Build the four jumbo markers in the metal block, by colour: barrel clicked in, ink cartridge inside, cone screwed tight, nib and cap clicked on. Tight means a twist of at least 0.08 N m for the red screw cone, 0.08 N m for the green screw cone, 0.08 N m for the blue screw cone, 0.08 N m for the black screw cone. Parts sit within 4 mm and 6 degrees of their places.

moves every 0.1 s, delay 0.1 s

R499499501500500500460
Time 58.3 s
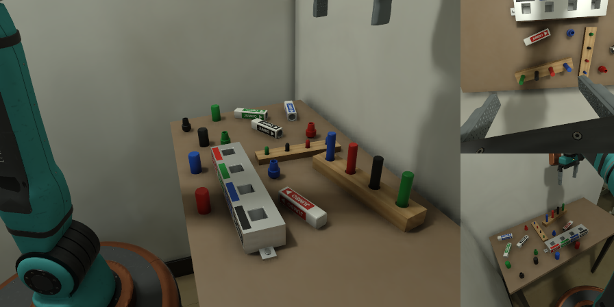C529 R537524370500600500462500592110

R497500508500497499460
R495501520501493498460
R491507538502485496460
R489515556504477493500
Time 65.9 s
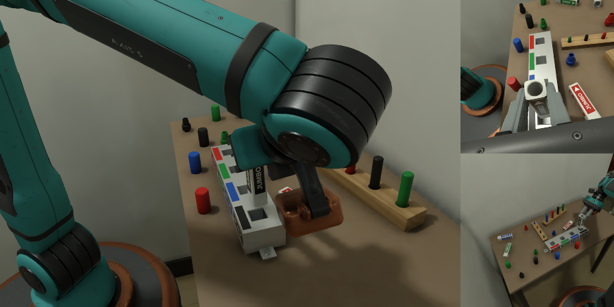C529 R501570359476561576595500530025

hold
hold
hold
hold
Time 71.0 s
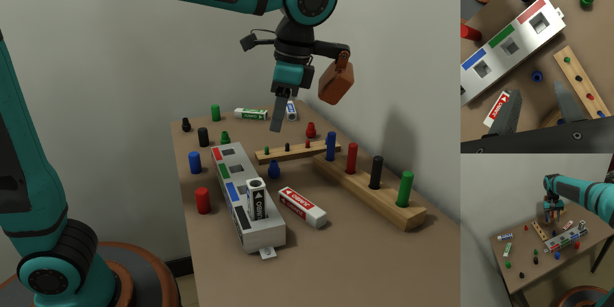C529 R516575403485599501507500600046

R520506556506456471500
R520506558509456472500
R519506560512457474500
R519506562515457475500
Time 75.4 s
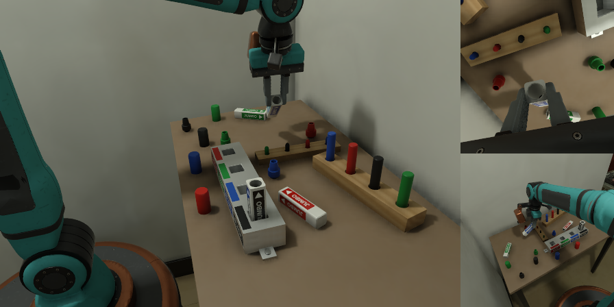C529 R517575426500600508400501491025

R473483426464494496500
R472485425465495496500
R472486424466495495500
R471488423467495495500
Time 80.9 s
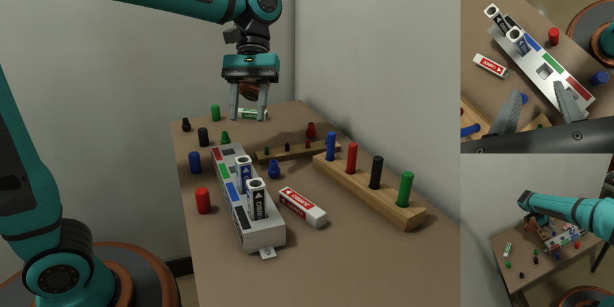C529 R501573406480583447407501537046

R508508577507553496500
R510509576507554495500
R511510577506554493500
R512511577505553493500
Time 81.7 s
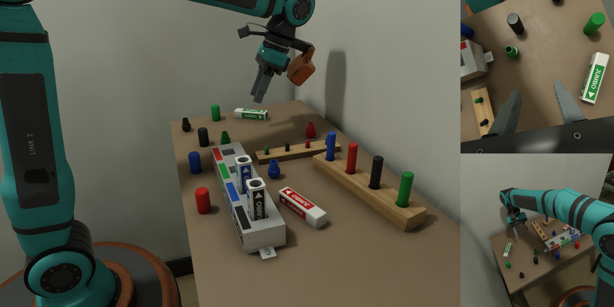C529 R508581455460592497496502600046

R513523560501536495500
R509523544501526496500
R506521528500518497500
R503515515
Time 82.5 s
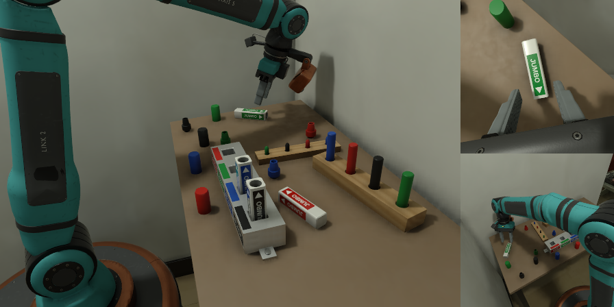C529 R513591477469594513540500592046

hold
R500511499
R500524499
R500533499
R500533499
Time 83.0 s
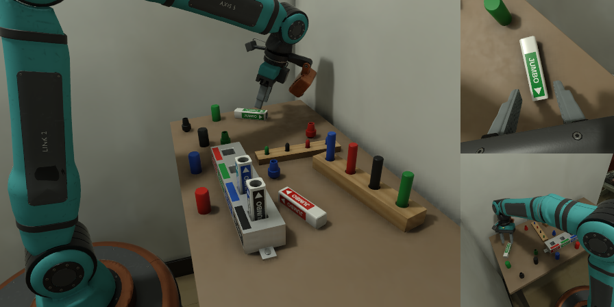C529 R513595477469594513540500592046

R500525499
R499516499
R499508499
R499503499500501499460
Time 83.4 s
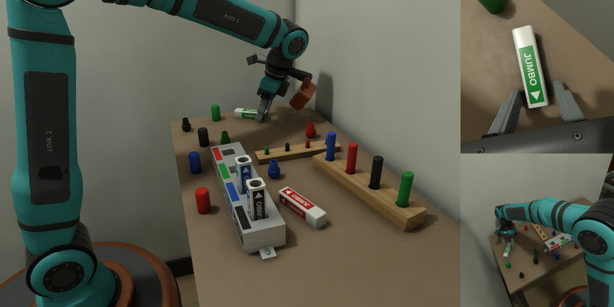C529 R513604477468594513540500592046

R500500499500501499460
R500499499500500500460
hold
R499497499500500500500
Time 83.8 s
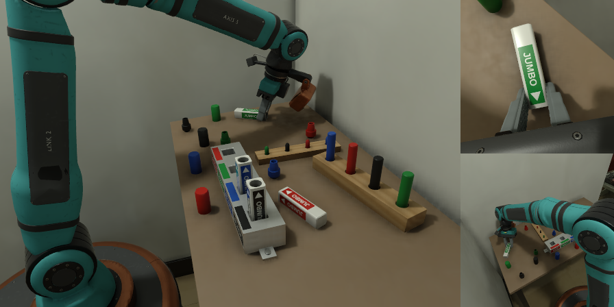C529 R513604477469594513540500592025

R499489499500501499500
R499479497499502496500
R499464488496506490500
R497453477492511484500
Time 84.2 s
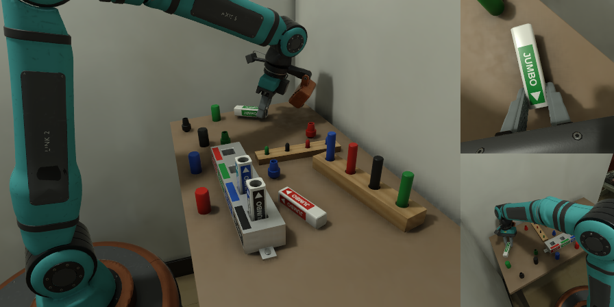C529 R513599476473595512542500591025

R495449464488515479500
R493453454486517476500
R492460446483518474500
R490466442481518474500
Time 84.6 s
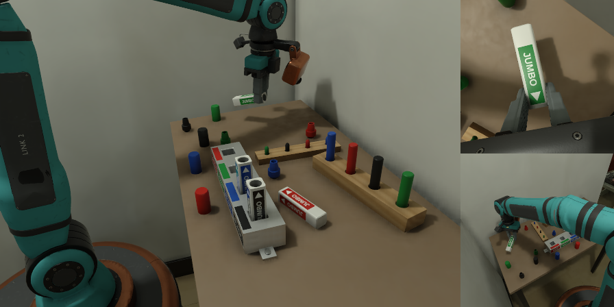C529 R512586465494600503556500583025

R489471439478519474500
R489475438477519475500
R488478437475520476500
R487479436474520477500
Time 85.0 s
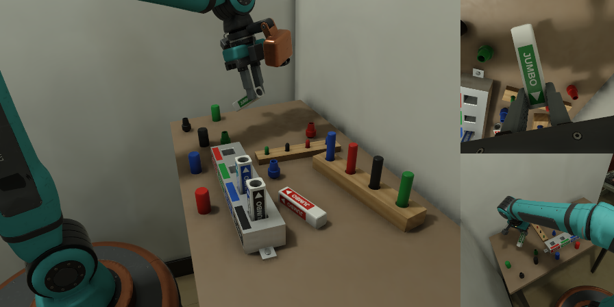C529 R508576443523594475574500567025

R485481435472520479500
R484483434471520481500
R483485433470520483500
R481487432470520484500
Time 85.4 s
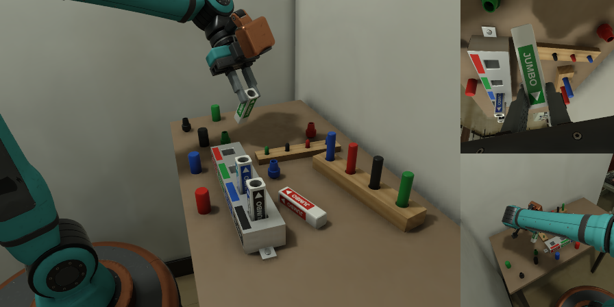C529 R503570422533575442587500549025

R479490431470519486500
R478493431470518488500
R480499438474516491500
R483504448479513494500
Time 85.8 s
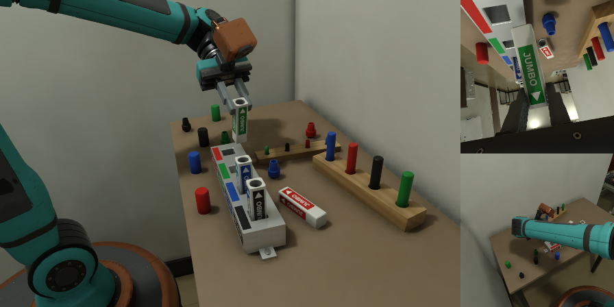C529 R498568403529551419594499533025

R487509464485510496500
R491511477489507498500
R495509488
hold
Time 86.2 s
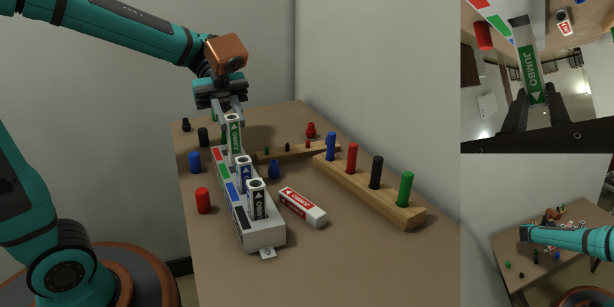C529 R494571391521535409597500522025

hold
hold
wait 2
R499501499498500499500
R500503499497500499500
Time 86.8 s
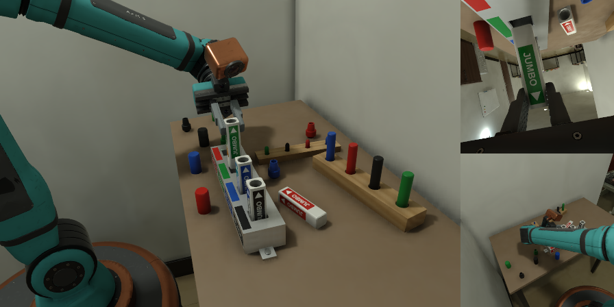C529 R494572390521534408598500522025

R500505499497500499500
R500506499
R499506499
R499506500
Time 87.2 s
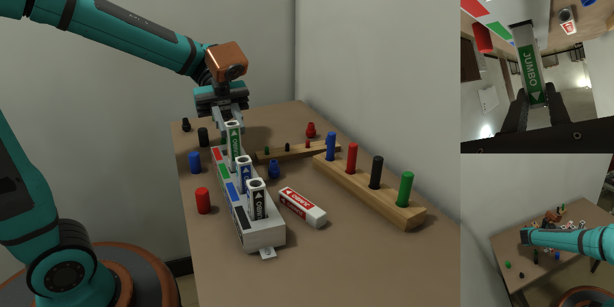C529 R494573390521531407598500522025

R499507500
R500508499
R500509498
R499507499
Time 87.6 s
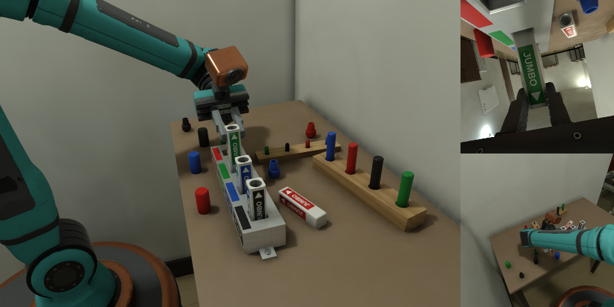C529 R494576390521531407598499522025

R499507499
R499507499499500500500
R499508499
R499508498
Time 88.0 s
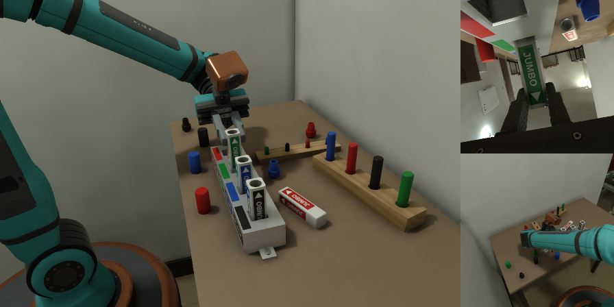C529 R494578390521531407598499522025

R499508498
R499509498
R500511498
R500512498
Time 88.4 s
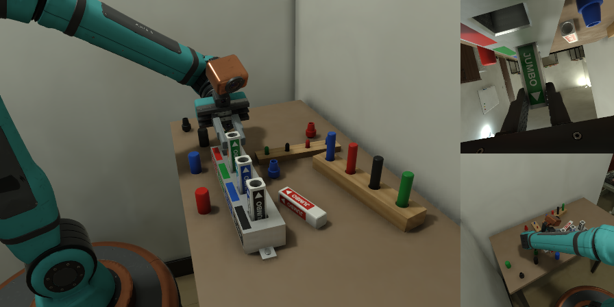C529 R494579391521530407598499522025

R500512498
R500511498
R499511498
R499509498
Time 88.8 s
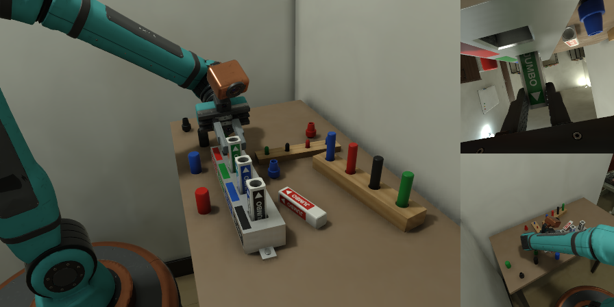C529 R494582391521530407598500522025

hold
hold
R500504498
R500501498501500500516
hold
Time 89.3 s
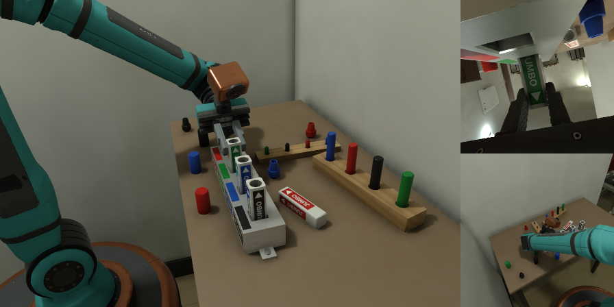C529 R494583391521530407598500522025

R499499498
hold
R498497500
R499491502
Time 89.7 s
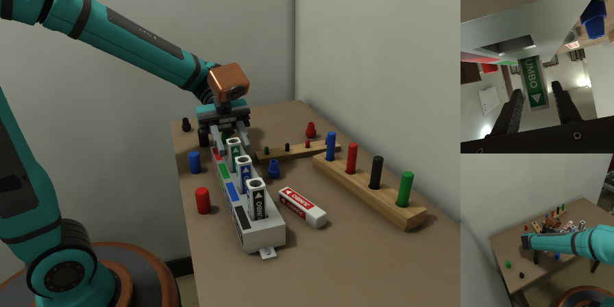C529 R494583390521530407598500522041

R499482504501500500505
R501470504504499501500
R505462500508497502500
R517467488516494504500
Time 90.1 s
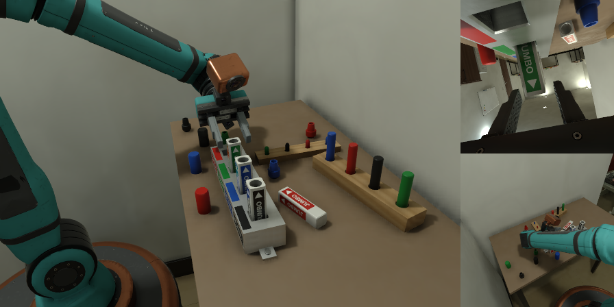C529 R494576391522534408597500523046

R529478475524492507500
R537492466531490509500
R540502464534488511500
R539509465535487512500
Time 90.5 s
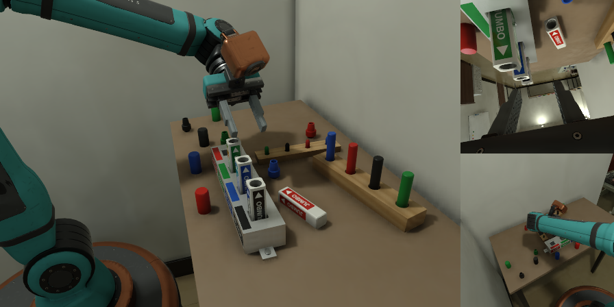C529 R504572382524562425595501532046

R538515468535487513500
R536521469535487513500
R534527471534488514500
R528532475530489513500
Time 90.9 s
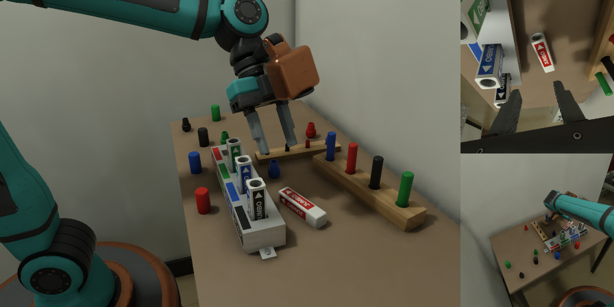C529 R515577374521586454590502544046

R522535481526491512500
R514532488519493509500
R507526494513495506500
R502516498507497503500
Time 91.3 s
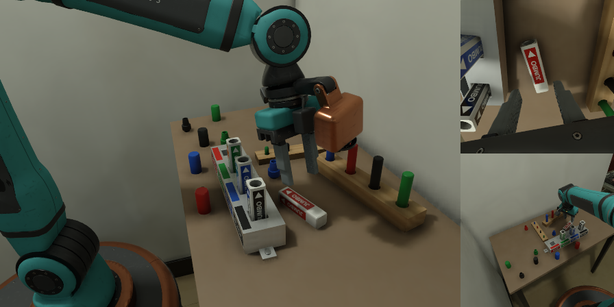C529 R522589367511598483585500553046

hold
hold
hold
hold
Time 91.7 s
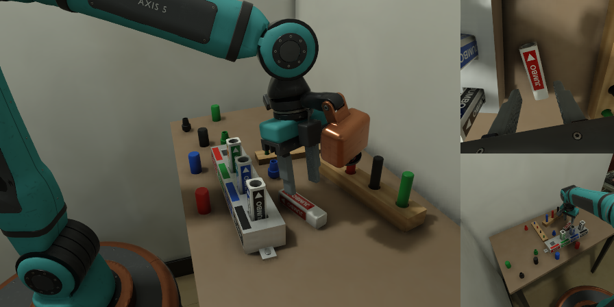C529 R522591367510598485584499554046

R499512500
R499524500
R499533501
R499533501
R498526501
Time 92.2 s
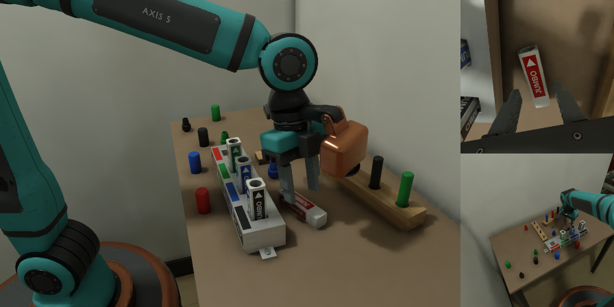C529 R523597367510598485584499554046

R499516500500500500500
R499508500
R499503500
hold
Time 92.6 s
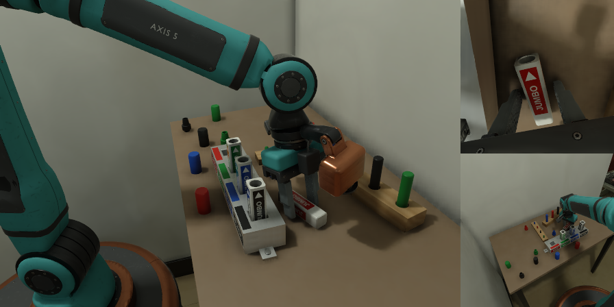C529 R522604367510598485584500554046

hold
R499499500500500500460
R499499500500500500460
R499499500500500500460
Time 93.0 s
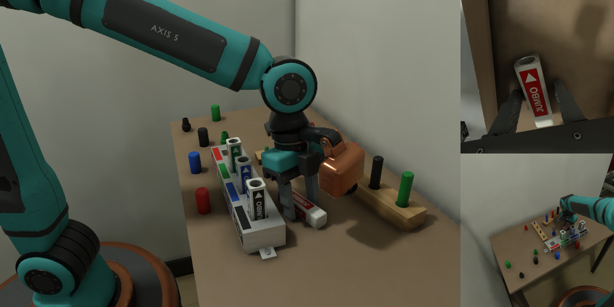C529 R522605367510598485584500554044

R499498500500500500475
hold
hold
R500495500
R501488499
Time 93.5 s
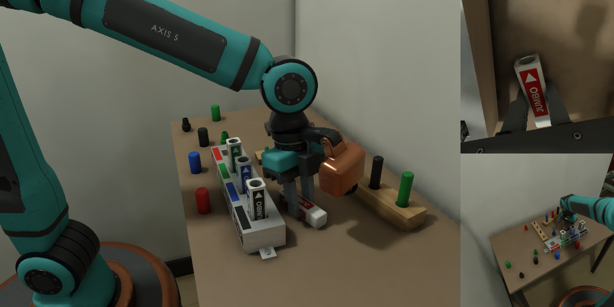C529 R522604367510598486584500554025

R508484491
R520483478
R531487467
R538493460
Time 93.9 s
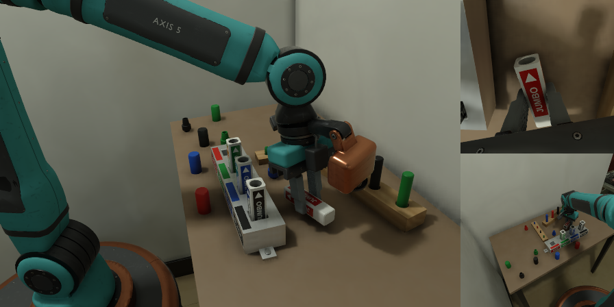C529 R528600362509599486584500554025

R538499460
R533505465
R524509474
R515511483
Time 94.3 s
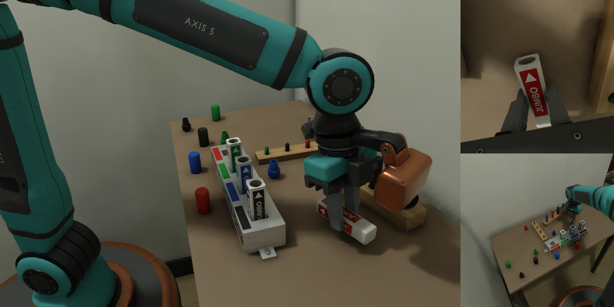C529 R539601350509599486584500554025

R508510491
R503507497
R500505499
hold
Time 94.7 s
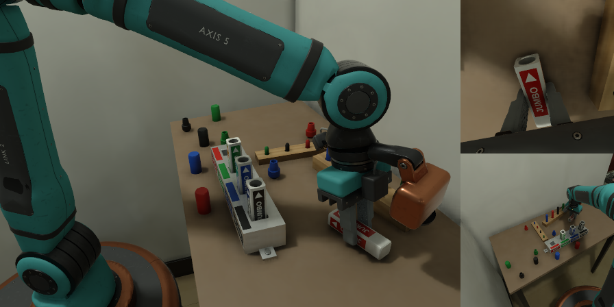C529 R541604348510598486584500554025

hold
hold
hold
R499498501500500500516
hold
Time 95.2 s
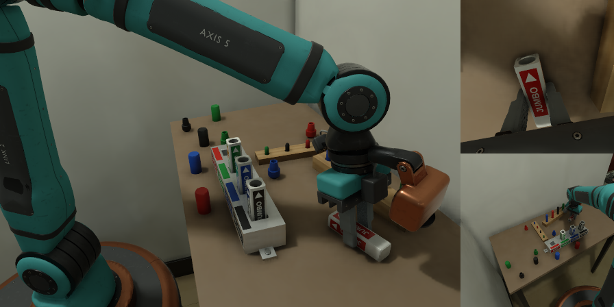C529 R541605348510598486584500554025

hold
hold
R499495500
R499489500
R499480500498500498505
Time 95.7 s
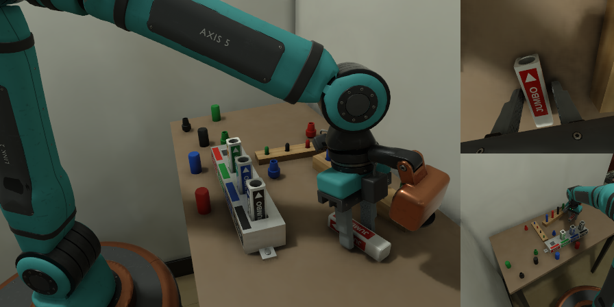C529 R541604348509599486584500554041

R499472501494500496500
R497470502487500492500
R496473504479501487500
R495479506474500483500
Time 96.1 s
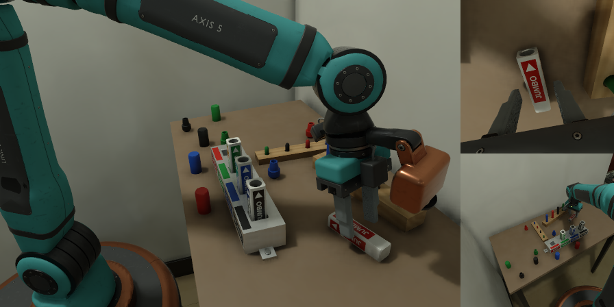C529 R541596348514596477584500554046

R495483507471500481500
R495486508472500481500
R495487509474499483500
R495490509478499486500
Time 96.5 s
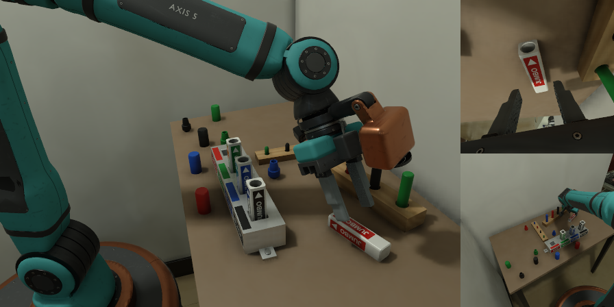C529 R540592350530583452585500553046

R495494508483500489500
R497498505489500492500
R498499503
hold
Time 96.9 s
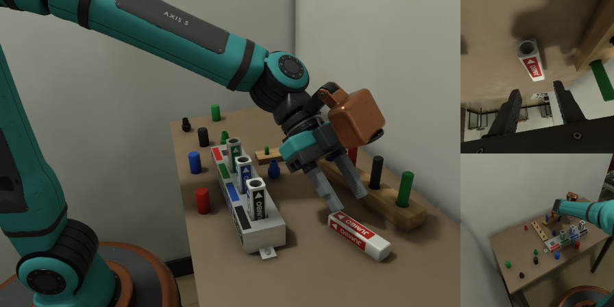C529 R538590352541565436584500554046

hold
hold
hold
R499511500
R499523500
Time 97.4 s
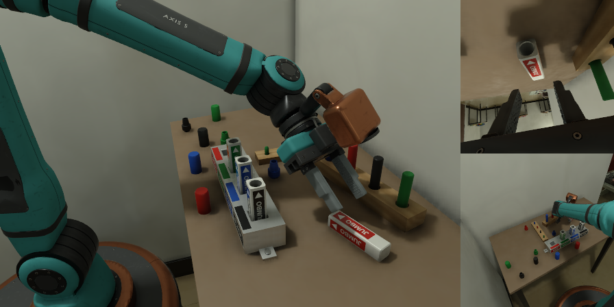C529 R538590352541564436584500554046

R499532500
R499533500
R499525500
R499516500
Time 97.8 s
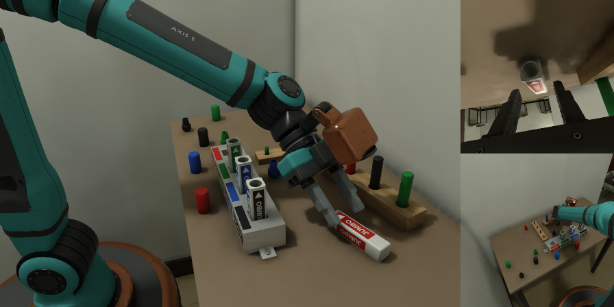C529 R538598352541564435584500554046

R499508500
R499503500500500500460
R499501501500500500460
R499499501500500500469
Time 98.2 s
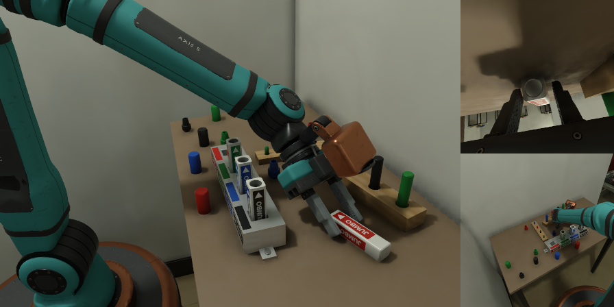C529 R538603352541564436584500554031

hold
R499498500
R499490501501499501500
R498479503503497502500
R492464511509492506500
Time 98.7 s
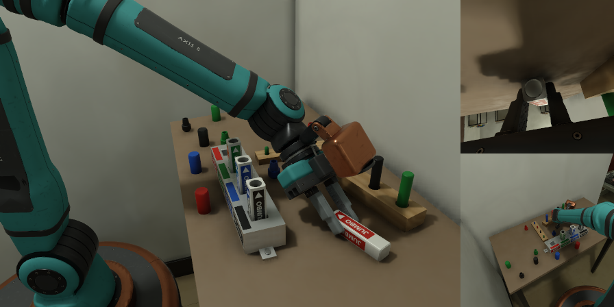C529 R538603352541565436584500554025

R486453520514486511500
R479448529519481515500
R475450537521478519500
R471455542522476521500
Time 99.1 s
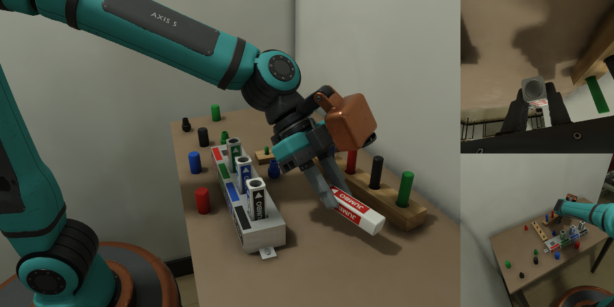C529 R534588359540578453575501566025

R468459546522474524500
R465463547521474526500
R463466547519473528500
R461469547517473530500
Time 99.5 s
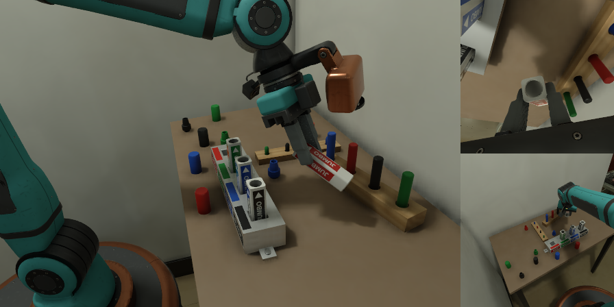C529 R525577371529593479557501582025

R460472547515474532500
R458475546512474533500
R456477546510474534500
R454481546507475534500
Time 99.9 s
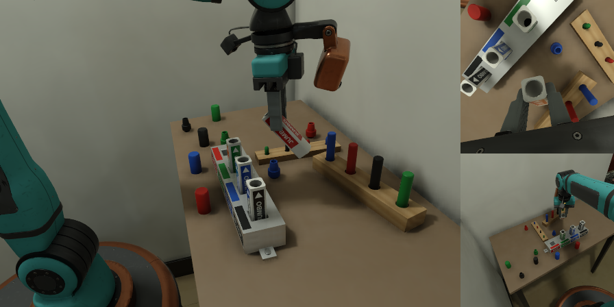C529 R513568386499600499530501595025

R453487547505475534500
R453499546502476533500
R456510543500477532500
R465522533498480528500
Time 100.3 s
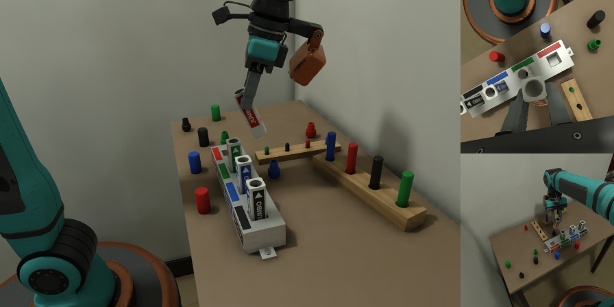C529 R497564403460592499498500600025

R475529522497484523500
R485530511497489516500
R491524505498493511500
R495515501499496506500
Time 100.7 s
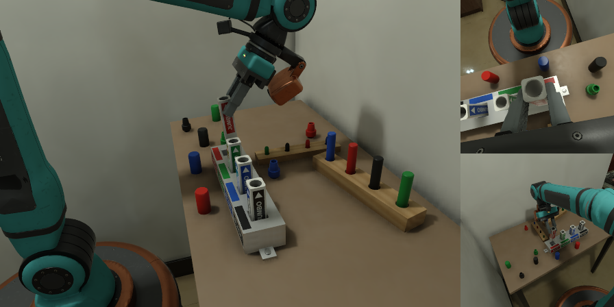C529 R489571410441580489482500598025

hold
hold
hold
hold
